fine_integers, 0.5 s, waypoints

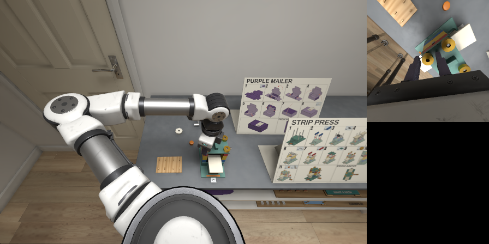R 545 -92 155, -1 0 -100, 90 -43 0, 36. Base. Head 0 50. Camera 247 0 672, 64 0 -77, 0 -100 0
54502,-9231,15503,-26582,-16691,67,3560,0,0,0,9,8739

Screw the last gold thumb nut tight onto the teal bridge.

54490,-9251,15530,-26657,-16573,67,2060,10,16,-1,14,8732
